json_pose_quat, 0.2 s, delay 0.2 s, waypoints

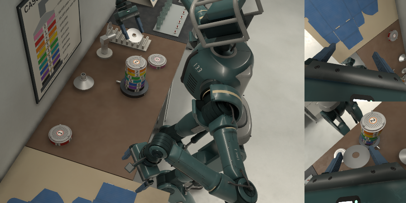R 376 -339 974, -45 51 -73, 74 67 1, 78. L 335 447 1014, 36 -8 -93, 45 -86 25, 110. Base. Camera 344 1127 2141, -4 -67 -74, -100 -3 9
{"right": {"position": [0.376, -0.339, 0.974], "rotation": [0.335, -0.378, -0.850, -0.152], "gripper": 0.078}, "left": {"position": [0.335, 0.447, 1.014], "rotation": [0.086, 0.949, 0.252, 0.169], "gripper": 0.110}, "base": [0.000, 0.000, 0.000]}

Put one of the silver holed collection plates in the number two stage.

{"right": {"position": [0.370, -0.289, 0.977], "rotation": [0.434, -0.406, -0.769, -0.235], "gripper": 0.072}, "left": {"position": [0.335, 0.446, 1.014]}}
